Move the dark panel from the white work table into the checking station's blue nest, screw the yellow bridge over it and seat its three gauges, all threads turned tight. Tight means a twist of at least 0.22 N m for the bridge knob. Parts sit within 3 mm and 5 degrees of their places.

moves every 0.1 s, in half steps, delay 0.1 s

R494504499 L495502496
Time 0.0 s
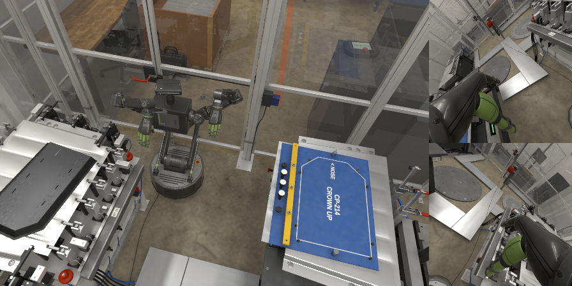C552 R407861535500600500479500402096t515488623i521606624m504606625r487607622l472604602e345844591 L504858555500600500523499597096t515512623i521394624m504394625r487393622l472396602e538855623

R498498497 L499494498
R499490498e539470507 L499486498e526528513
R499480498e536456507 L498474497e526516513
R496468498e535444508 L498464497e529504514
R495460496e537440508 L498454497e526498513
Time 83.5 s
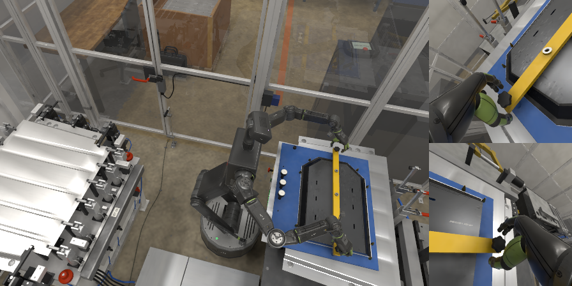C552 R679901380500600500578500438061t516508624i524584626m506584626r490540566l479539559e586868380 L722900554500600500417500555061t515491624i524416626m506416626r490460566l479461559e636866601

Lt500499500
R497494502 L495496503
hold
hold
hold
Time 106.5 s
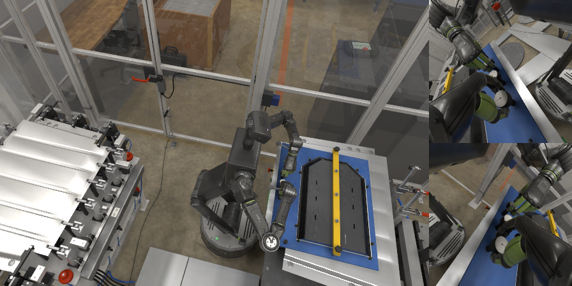C552 R614908468500600500525500597035t515517624i524566625m506568626r490540564l479539557e579876379 L624907507500600501527499596034t515478624i525427626m506429625r490460561l480460554e633877601

R503430498t501516498i499491498m500491497r500500497 L503430501t502481495i498513497m500509497l500500498
R516408491t501517497r500500497 L517410500r500499497
R550416470t501519496i499491497m500490496r500500497l500500498 L556416503t502478494i498514497m500510497l500499499
R584440449t501522496i499490497m499489496l500500498 L595438505e517470486
R603462439t501523495r500501497l500501498e519482506 L617462504r499499499l500499499e516480481
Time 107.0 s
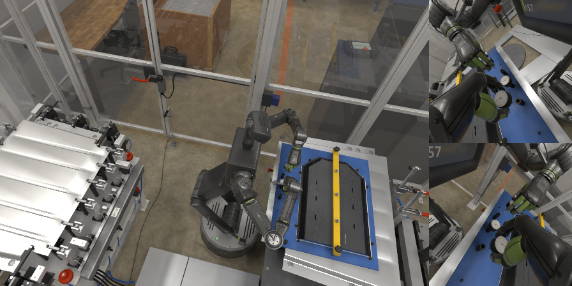C552 R621889464501600500525500597034t515517624i524565625m507567625r491540559l479539554e584868379 L633889507500600500527500596034t515478624i524428626m506429625r490459557l479460552e638869597

R608476435i498490497l500501498 L624476504l500499499
R606486435 L623486505
R606492435 L624494507r500499499
R607498436498500501500r499501499l500501499 L624498507
R607500436 L624500507
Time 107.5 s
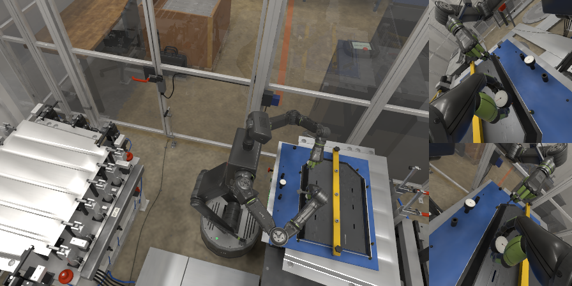C552 R651884446500600501525499597034t515518624i524565625m505567625r491541557l479540552e593866385 L667884509499600500527500596034t515478624i524428626m506430625r490458556l478459551e644867588

R608502435 L625504506502498499500
R604504436r500502499l500501500e557474551 L623506505e528470427
R591506445e556466554 L605506505
R576506452 L588506505
R567506459 L576508504
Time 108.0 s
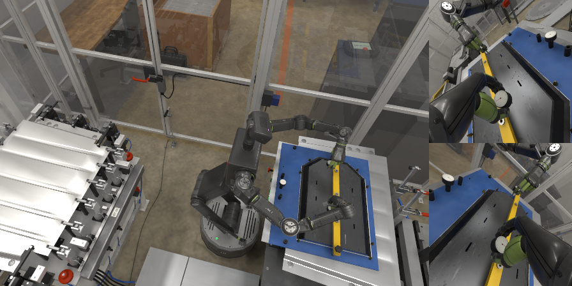C552 R679886429499600501525499597034t515518624i524565625m505567625r490543556l478542551e608859398 L699885510498600499526501596034t515478624i524428626m506430625r490458556l478459551e651860569

R552508466 L561508504
R537506477 L544506504
R518502488 L521504502
hold
R494498502
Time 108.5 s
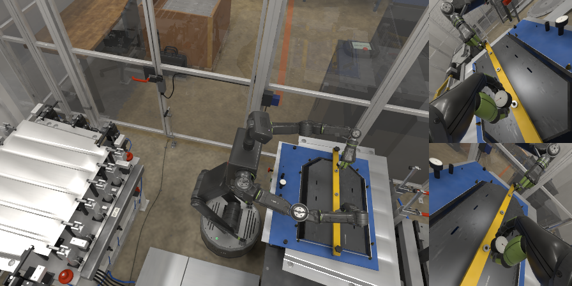C552 R690888422499600501525499597034t515518624i524565625m505567625r490543556l478542551e616853411 L712888511499600499526501596034t515478624i524428626m506430625r490458556l478459551e652853554

hold
hold
hold
R494500502 L493498500
R491498501 L490498500
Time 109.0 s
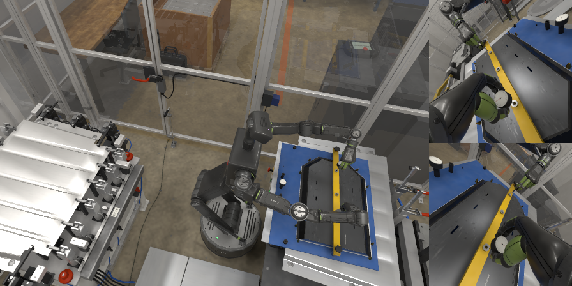C552 R690888422500600500525500597034t515518624i524565625m505567625r490543556l478542551e616853410 L712888511500600500526500596034t515478624i524428626m506430625r490458556l478459551e652853554

hold
hold
R495498503
hold
R492500506 L496500501
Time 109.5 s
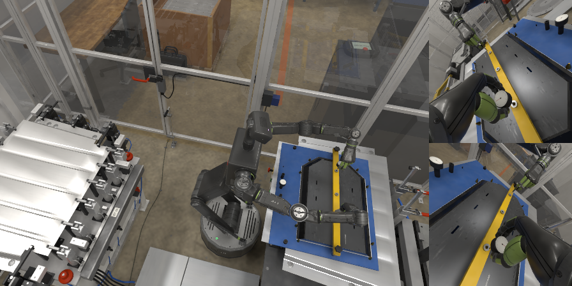C552 R690888422500600500525500597034t515518624i524565625m505567625r490543556l478542551e616854410 L711888511500600500526500596034t515478624i524428626m506430625r490458556l478459551e652854555

R488504511500498500500 L496502501
R488510508500496500500 L493506500t503478494r500499500
R491514504500496500500 L493512500
R494518502500496500500t500522495 L494518502
R497522502 L496522501
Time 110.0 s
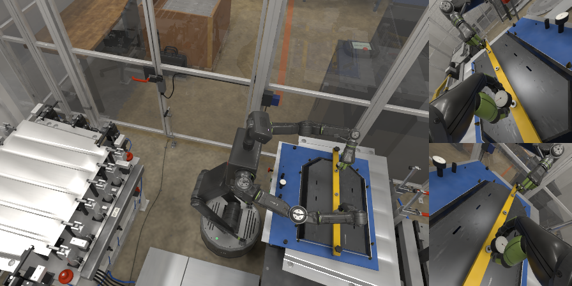C552 R689892423499600500522500598034t515518624i524565625m505567625r490543556l478542551e615857408 L711891510500600500526500596034t516478624i524428626m506430625r490457556l478459551e652856556

R497526502500498500500 L496526501500498500500
R494528502 L494528502
R494526502 L494528502
R494524502 L494524502
R494518502 L494518502
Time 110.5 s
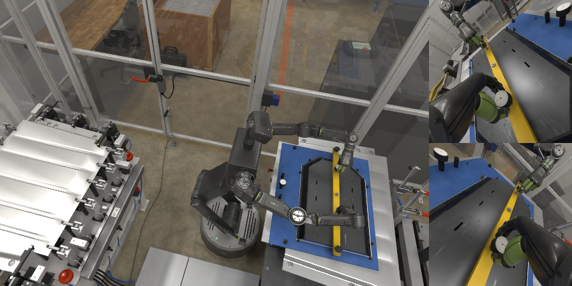C552 R689899423499600500521500598034t514518624i524565625m505568625r490543556l478542551e615861408 L712899510500600500525500597034t516478624i524428626m506430625r490457556l478459551e652861558

R494512502 L494512502
R495504503 L494506502
R495500503
hold
hold
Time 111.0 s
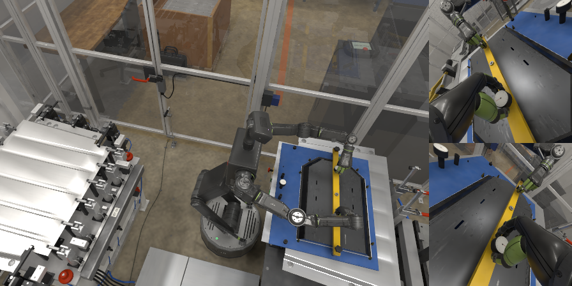C552 R689901423499600500521500598034t514517624i524565625m505567625r490543556l478542551e614862408 L712901510500600500525500597034t516478624i524428626m506430625r490457556l478459551e652862558

Rt501516497i499493498m500492497 Lt502484496i499510498m500507498
R497498502t500505499i500498499m500497499 L496498501t500495499i500503499m500502499
Rt500499500i500501500m500501500 Lt500501500i500499500m500499500
R496496501t500497500i500504500m500504500 L494496502t500503500i500496500m500496500
Rt500496500i500507500m500507500 Lt500505500i500494500m500495500
R494492502t501490500i500518500m500516500r500499502l500500503 L496494501t500511500i499489500m500488500r500502504l501502502
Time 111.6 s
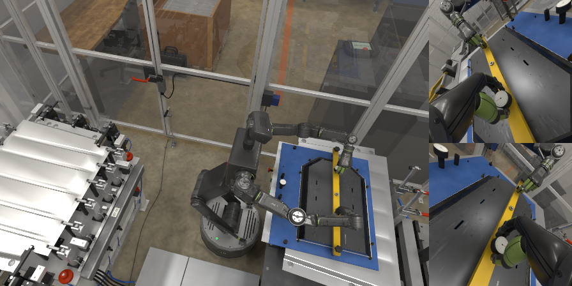C552 R689901423499600500521500598041t514514624i524569625m505571625r490543556l478542551e614862408 L711901511500600500525500597041t515481624i524424626m506426625r490457556l478459551e652862558

R490472507t501492500i500514500m501512500r500498506l501498505 L496482501t500509500i499492500m500490500r500501503l500502505
R484450511t501499500r500498505l500499503 L494468502t500505500i500496500m500494500r500502507l500501504
R468442527i500502500r500497504l501498505 L487456506500496500500l500501503
R451448541500504500500r500498503e464502452 L482450512500492500500r500500504l500500502
R440454551500506500500r500499503 L478446518500488500500r500500502
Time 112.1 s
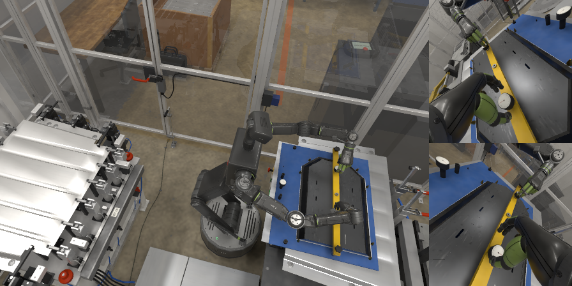C552 R683890429500600500522500598058t515510624i524583625m506583625r490539562l479539558e609861400 L710892512500600500523500597057t515489624i524417626m506417625r490460564l478461556e652860562

R427464563502506499500l500500502 L468442527500482500500r500500502l500500502e489496566
R416478575502506499500r500500502 L455444541500476500500e482496590
R405490585500508500500r500501502l500500501 L444450553500474500500l501500502
R400496591501508502500 L436458559497472499500r500500501
R397502590503508501500e472510478 L434468563498472501500l501500502
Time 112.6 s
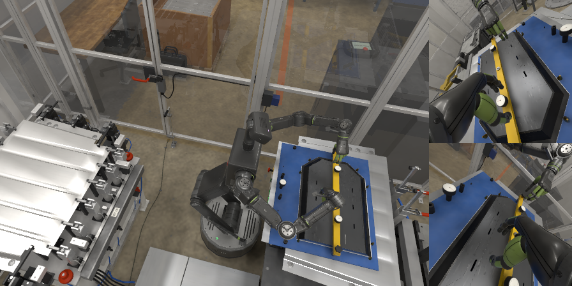C552 R660885449500600499528501596058t515510624i524583625m506583625r490540566l479539560e598866389 L698879523500600500501500600057t515489624i524417626m506417625r490460566l479461559e645860586

R399506589503510501500e480504485 L432474564500472500500l500500501
R397508590501510502500e490502492 L429478563500472500500
R399510589501508502500 L429482563498472501500
R400512588502508499500 L433484561499472503500
R400516588502508499500 L434488560501474502500
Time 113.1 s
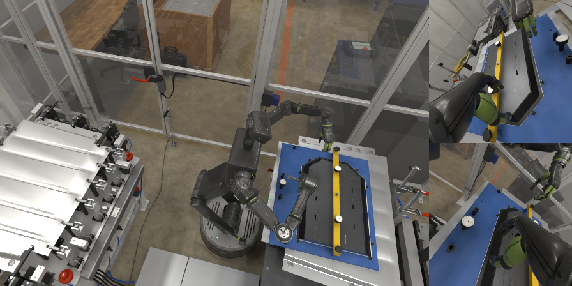C552 R633888474500600499536500593058t515510624i524583625m506583625r490540566l479539560e597866387 L679874540500600500475500597057t515489624i524417626m506417625r490460566l479461560e629860610

R415516573501506502500 L445494547501480502500
R435512554501506502500 L462496533500486500500
R463508531 L480498516500492500500
R487502509
hold
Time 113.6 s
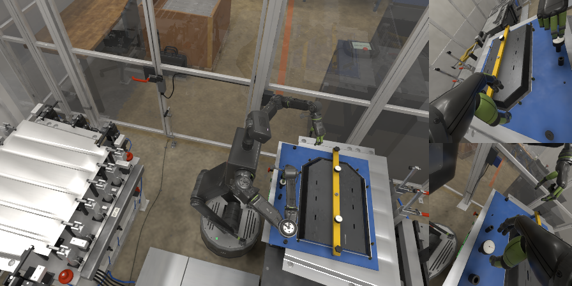C552 R619891487500600499540501592058t515510624i524583625m506583625r490540566l479539560e602867393 L671873549500600500463500593057t515489624i524417626m506417625r490460566l479461560e618859619

R498498497 L498498497
hold
hold
L497496499
R499498498 L499496498
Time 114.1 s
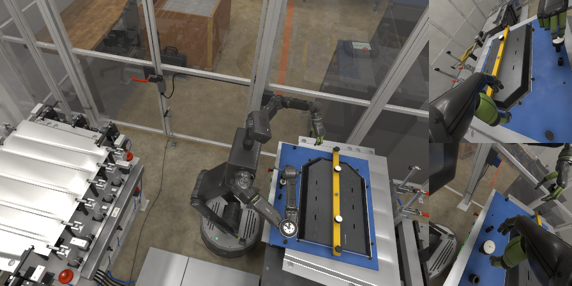C552 R618891487500600500540501592058t515510624i524583625m506583625r490540566l479539560e602867393 L671873548500600500463500593057t515489624i524417626m506417625r490460566l479461560e618859619

hold
hold
R498498497
hold
R497502499t500503500i500499500m500499500
R497518499t500508500i500496500m500497500r500500499l500500499
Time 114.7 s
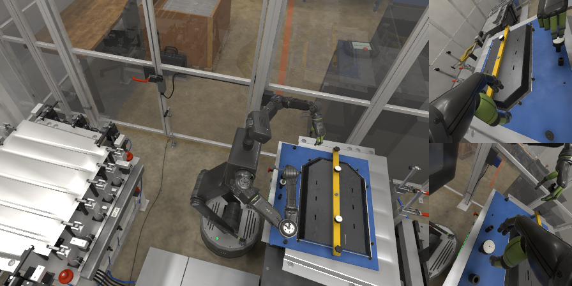C552 R619892486500600500540500592057t515511624i524582625m506583625r490540566l479539560e602867393 L671873548500600500463500593057t515489624i524417626m506417625r490460566l479461560e619859619

R497536502502500499500t500503500i500498500m500499500r499500500l501500500
R497554502t500499500m500499500
R497560502t500497500i500501500r500500501
R497552502
R497536502
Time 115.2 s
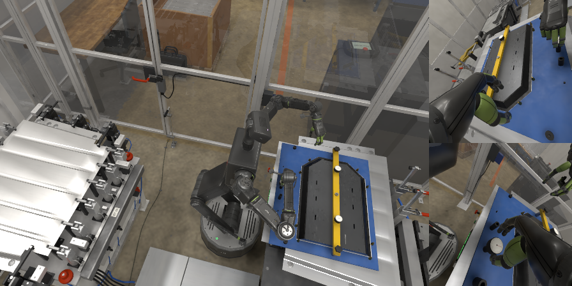C552 R619905487500600500540500592053t515513624i524581625m506581625r490540566l479539560e599876392 L671873548500600500463500593057t515489624i524417626m506417625r490460566l479461560e619859619

R497520499
R499508498t500505500i500495500m500495500
hold
Rt500505500i500495500m500495500
Rt500499500i500496500m500495500
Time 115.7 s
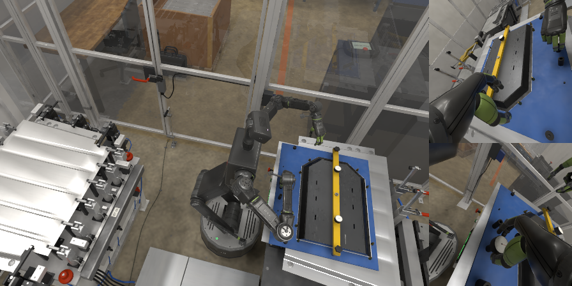C552 R619908487500600500540500592045t515516624i524576625m506577625r490540566l479539560e599878392 L671873548500600500463500593057t515489624i524417626m506417625r490460566l479461560e619859619

Rt500499500i500496500m500495500
Ri500496500m500495500
Ri500496500m500495500
Ri500496500m500495500
Ri500496500m500495500
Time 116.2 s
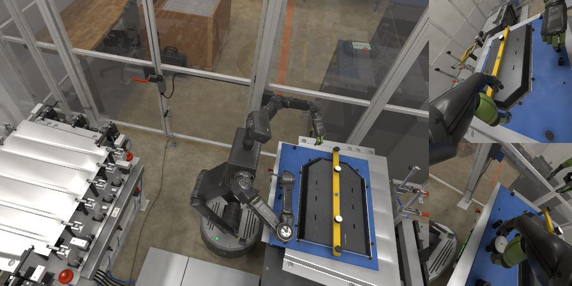C552 R619908487500600500540500592040t515515624i524570625m506570625r490540566l479539560e599878392 L671873548500600500463500593057t515489624i524417626m506417625r490460566l479461560e619859619

Ri500496500m500501500
Ri500496500m500501500
Ri500496500
Rt500504500i499500500m500498500
Rt501512499i499497499m500495498r500500498l500500499
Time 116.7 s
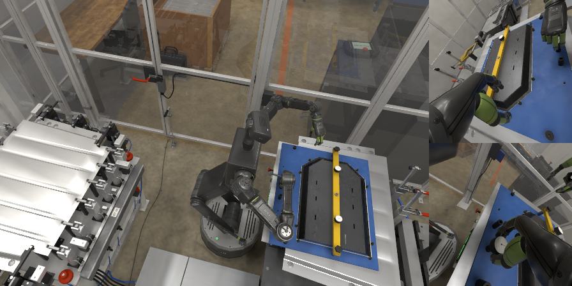C552 R619908487500600500540500592038t515514624i524566625m506569626r490540566l479539560e599878392 L671873548500600500463500593057t515489624i524417626m506417625r490460566l479461560e619859619

Rt501514498i499496499m500494498r500500497l500500497
Rt501514498i500494499m500494498
R497492499t501515498i499493498m500493498r500500497l501500497
R497476499t501516497i499492497m499492497r500500497l501501498
R499454498t501518497i499490497m499490497l501501498
